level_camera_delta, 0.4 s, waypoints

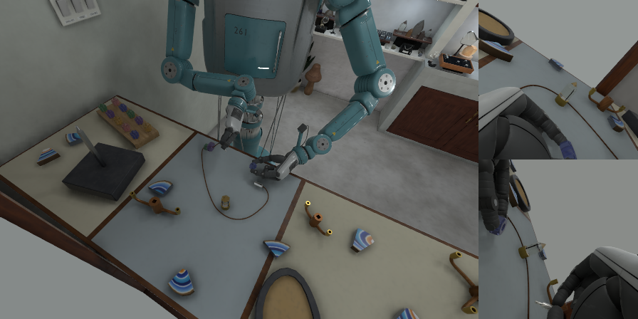R -30 530 481, -47 79 -40, 3 -44 -90, 0, tips 18 36 106, 19 53 108, 6 43 67. L 85 562 430, -94 26 22, 18 -14 97, 9, tips 15 -29 125, 16 -63 126, 6 -44 64. Base. Camera 1415, 4 77 63, 100 -6 0

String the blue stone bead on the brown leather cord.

R500500500500500500501t500503499i500498499m500500500 L419500540489536516491t501492498i501508498m500500500 B500500500
